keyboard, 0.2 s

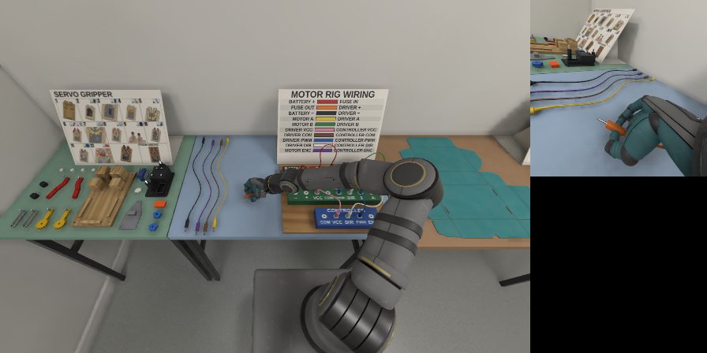R -63 679 434, -45 86 -25, -48 0 88, 2, tips 15 28 90, 16 48 92, 6 36 55. Base. Head 0 52. Camera 701, 0 79 62, 100 0 0

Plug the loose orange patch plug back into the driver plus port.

> r1 w1 x2 middle 0 1 -1
